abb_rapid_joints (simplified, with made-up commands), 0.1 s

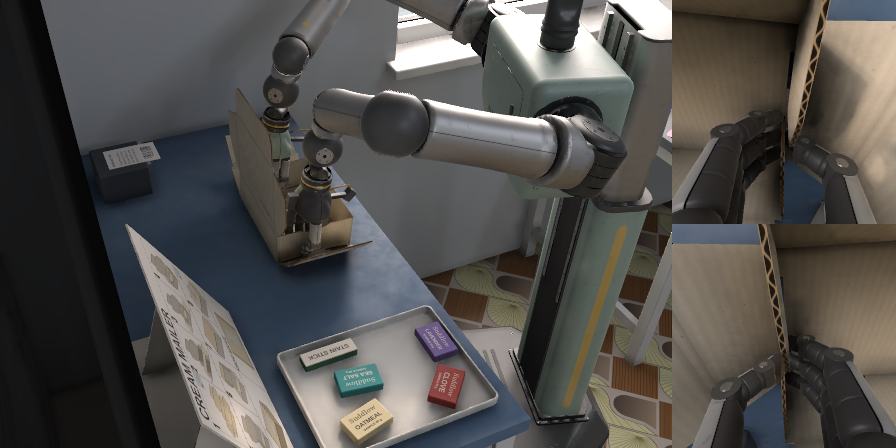R joints 112 32 -124 100 -57 6 49, 591 -174 827, 18 6 -98, -31 95 0, 0, tips 0 -7 143, 23 5 145, 0 6 147, -23 5 145. L joints 111 12 -118 104 -66 4 107, 523 50 827, 17 5 -98, -30 95 0, 0, tips 0 7 143, 23 -10 147, 0 -8 146, -23 -8 146. Torso joints 624. Base. Camera 599 1220 1820, -9 -78 -62, -99 11 1
T_ROB_R: MoveAbsJ [112.0,31.8,-124.4,99.8,-57.3,6.2,48.8], v10, fine, tool0;
T_ROB_R: g_MoveTo 0.0;
T_ROB_R: Set_thumb [0.0,-7.1,143.2];
T_ROB_R: Set_index [23.0,4.7,145.0];
T_ROB_R: Set_middle [0.0,5.8,146.7];
T_ROB_R: Set_ring [-23.0,5.0,145.4];
T_ROB_L: MoveAbsJ [110.9,12.4,-117.8,103.9,-66.1,4.4,107.1], v10, fine, tool0;
T_ROB_L: g_MoveTo 0.0;
T_ROB_L: Set_thumb [0.0,7.2,142.9];
T_ROB_L: Set_index [23.0,-9.7,146.7];
T_ROB_L: Set_middle [0.0,-8.2,145.8];
T_ROB_L: Set_ring [-23.0,-7.5,145.9];
Set_torso [624.5];
Set_base [0.0,0.0,0.0];

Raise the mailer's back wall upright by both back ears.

T_ROB_R: MoveAbsJ [111.4,31.2,-124.8,98.8,-57.7,7.0,48.5], v50, fine, tool0;
T_ROB_R: Set_thumb [0.0,19.5,126.5];
T_ROB_R: Set_index [23.0,-6.6,139.8];
T_ROB_R: Set_middle [0.0,-11.8,138.2];
T_ROB_R: Set_ring [-23.0,-11.4,138.0];
T_ROB_L: MoveAbsJ [110.5,12.2,-117.7,103.3,-66.1,5.0,107.3], v30, fine, tool0;
T_ROB_L: Set_thumb [0.0,8.2,141.9];
T_ROB_L: Set_index [23.0,-11.7,146.7];
T_ROB_L: Set_middle [0.0,-9.3,145.8];
T_ROB_L: Set_ring [-23.0,-10.5,145.9];
